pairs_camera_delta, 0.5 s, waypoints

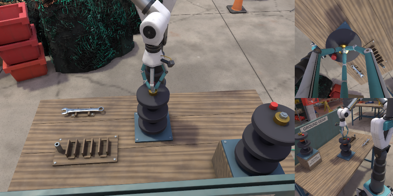R 25 -44 979, 1 69 73, -92 29 -26, 14, tips 0 -14 199, 13 4 199, -10 8 199. Base. Camera 971, -1 -68 -73

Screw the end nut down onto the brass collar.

position x=+0 y=+0 z=+0 rotation rx=+0.1 ry=+1.6 rz=+1.6 grip=-14 thumb thumb_x=+0 thumb_y=+14 thumb_z=-4 index index_x=-23 index_y=-2 index_z=-8 middle middle_x=+11 middle_y=-18 middle_z=-7 | base forward=+0 left=+0 turn_left=+0.0
